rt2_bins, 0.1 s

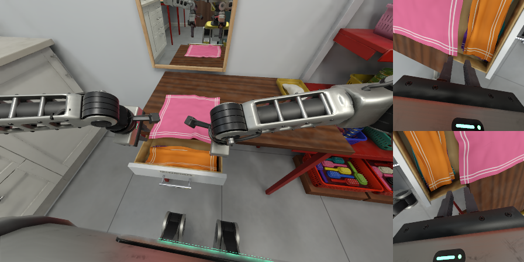R 385 -23 792, 41 1 -91, 91 0 41, 25. L 383 238 791, 41 1 -91, -91 -1 -41, 25. Base. Head 8 50. Camera 116 11 1164, 64 9 -77, 14 -99 0

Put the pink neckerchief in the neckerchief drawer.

0 128 128 125 128 119 129 179 128 129 125 128 119 129 188 128 128 128 128 128
